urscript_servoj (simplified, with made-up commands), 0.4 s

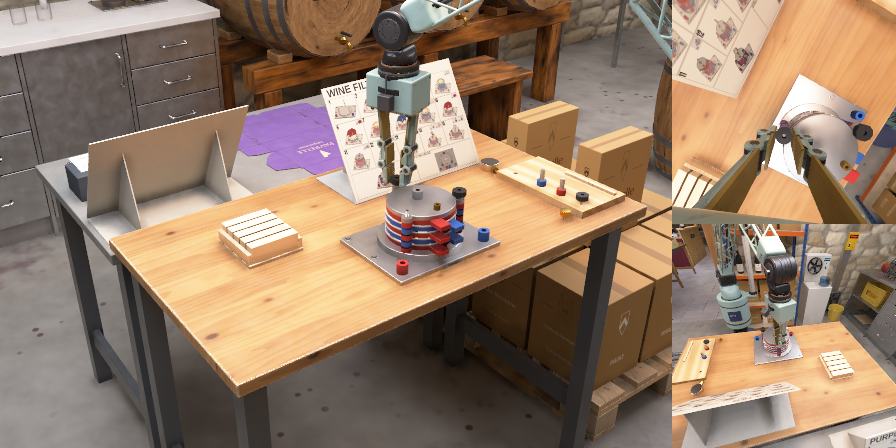R joints -22 38 84 0 58 -87, 830 321 128, 0 0 -100, -94 -33 0, 30. Torso joints 40. Camera -432 1356 899, 72 -49 -48, -57 -82 -2
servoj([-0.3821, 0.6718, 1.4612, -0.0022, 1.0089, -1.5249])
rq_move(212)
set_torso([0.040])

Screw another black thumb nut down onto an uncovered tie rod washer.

servoj([-0.3802, 0.6691, 1.4669, -0.0004, 1.0050, -0.8807])
rq_move(226)
